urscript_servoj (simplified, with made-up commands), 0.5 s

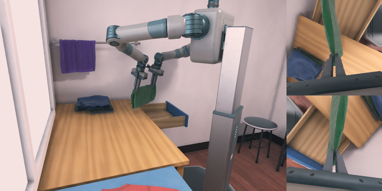R joints 64 33 -91 113 50 -83 -7, 557 -126 945, 24 -1 -97, 97 -1 24, 8. L joints 84 26 -117 111 57 -66 7, 559 98 947, 24 0 -97, -97 1 -24, 8. Torso joints 895. Base. Camera -375 1220 1335, 58 -76 -28, -79 -61 3
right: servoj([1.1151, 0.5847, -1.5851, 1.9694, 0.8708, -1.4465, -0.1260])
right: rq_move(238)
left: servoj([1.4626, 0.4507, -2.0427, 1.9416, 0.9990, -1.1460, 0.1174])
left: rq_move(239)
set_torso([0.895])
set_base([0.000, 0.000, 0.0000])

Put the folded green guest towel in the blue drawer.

right: servoj([1.1146, 0.5830, -1.5850, 1.9694, 0.8686, -1.4514, -0.1179])
right: rq_move(246)
left: servoj([1.4631, 0.4507, -2.0448, 1.9416, 0.9977, -1.1474, 0.1147])
left: rq_move(243)
set_base([0.004, -0.003, -0.2241])
